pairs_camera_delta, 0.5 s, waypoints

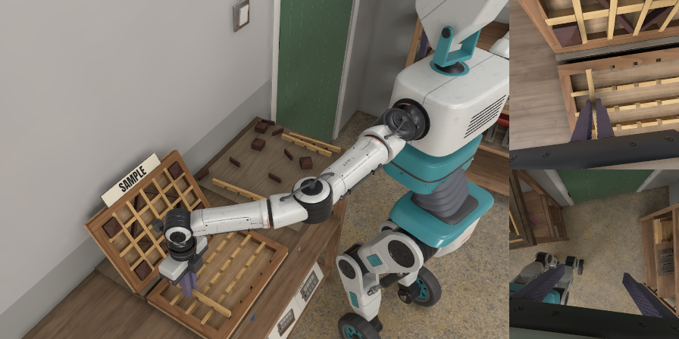R 634 -433 1568, 0 73 68, 78 -43 46, 128. L -169 312 1155, 0 73 68, 53 -58 62, 9. Base. Camera 1070, 0 -73 -68

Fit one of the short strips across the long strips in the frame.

L: position x=+0 y=+7 z=+7 rotation rx=+0.0 ry=+0.1 rz=+0.0 grip=-9 | base forward=+0 left=+0 turn_left=+0.0
